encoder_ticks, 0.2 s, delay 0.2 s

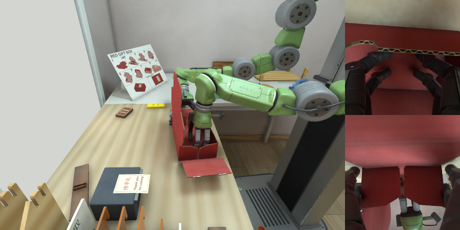R joints 17 -2 59 31 95 -127 -147, 515 -135 810, 0 79 -62, -100 0 1, 126, tips 18 -78 145, 18 78 145, -18 78 144, -18 -80 143. L joints -25 -10 70 41 37 -118 -24, 503 12 799, 10 1 -99, -4 100 0, 39, tips 19 28 147, 18 -26 146, -18 -28 147, -18 27 147. Torso joints 661. Base. Camera 662 552 1258, -9 -85 -51, -99 12 -1
2241,2020,2714,2404,3133,601,375,126,18,-78,145,18,78,145,-18,78,144,-18,-80,143,1765,1931,2844,2516,2469,707,1778,39,19,28,147,18,-26,146,-18,-28,147,-18,27,147,661,0,0,2048

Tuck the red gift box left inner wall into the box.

2232,2009,2722,2413,3131,605,379,126,18,-77,145,18,77,145,-18,67,149,-18,-63,150,1768,1905,2896,2524,2492,663,1798,20,19,17,145,18,-15,145,-18,-14,145,-18,15,145,660,0,0,2048
